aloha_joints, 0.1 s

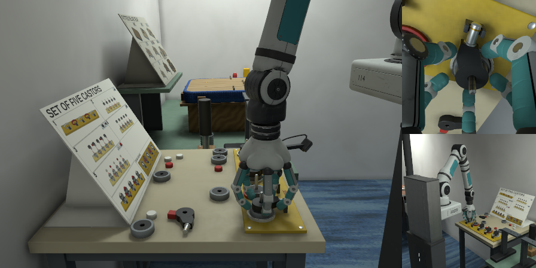R joints -12 39 125 0 16 -32, 457 84 40, 1 0 -100, 72 69 1, 57, tips 0 -37 146, 35 -11 147, 21 29 146, -22 29 146, -34 -11 146. Torso joints 751. Base. Camera 662 682 399, -12 -94 -31, -99 13 -4
[-0.205, 0.678, 2.180, 0.007, 0.275, -0.563, 0.36, 0.000, -0.037, 0.146, 0.035, -0.011, 0.147, 0.021, 0.029, 0.146, -0.022, 0.029, 0.146, -0.034, -0.011, 0.146, 0.751, 0.000, 0.000, 0.000]

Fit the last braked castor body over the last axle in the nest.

[-0.204, 0.633, 2.179, 0.002, 0.322, -0.498, 0.40, 0.000, -0.040, 0.146, 0.038, -0.012, 0.147, 0.024, 0.033, 0.146, -0.024, 0.032, 0.146, -0.038, -0.012, 0.146, 0.751, 0.000, 0.000, 0.000]
